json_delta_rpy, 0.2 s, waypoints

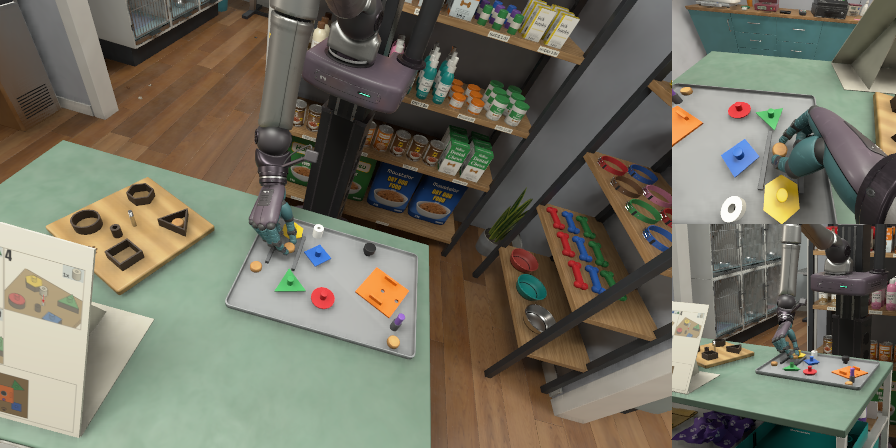R 548 91 35, 3 53 -85, 100 -5 0, 11, tips 15 27 125, 15 63 126, 6 44 69, -10 40 61, -21 39 55. Base. Camera 997 253 633, -69 -11 -72, -36 91 21

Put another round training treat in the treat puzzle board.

{"arm": {"position": {"x": 8.0, "y": -71.5, "z": 37.4}, "rotation": {"roll": -0.1, "pitch": 0.0, "yaw": -13.1}, "grip": 0.00, "thumb": {"thumb_x": 0.2, "thumb_y": 7.8, "thumb_z": -1.5}, "index": {"index_x": 1.1, "index_y": -7.5, "index_z": -2.1}, "middle": {"middle_x": 0.0, "middle_y": -0.1, "middle_z": -1.5}, "ring": {"ring_x": -0.1, "ring_y": 0.1, "ring_z": -0.5}, "little": {"little_x": 0.2, "little_y": 0.4, "little_z": -0.6}}, "base": {"forward": -0.4, "left": 0.9, "turn_left": 0.0}}
